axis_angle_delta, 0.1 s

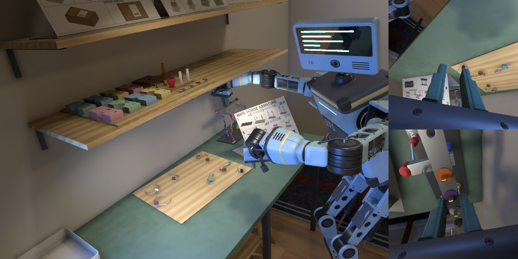R 522 -668 243, -17 -20 -96, 76 -65 0, 21. L 504 126 229, -12 -52 -84, 98 -18 -3, 22. Base. Camera 759 1227 916, 0 -92 -40, -99 5 -12

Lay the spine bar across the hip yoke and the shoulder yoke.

right position: -0.4 -0.3 -0.4; rotation: 0.73 0.66 -0.14 0.8; gripper: 0.0
left position: 0.0 0.0 0.0; rotation: 0.16 0.30 -0.94 0.1
base: 0.0 0.0 0.0
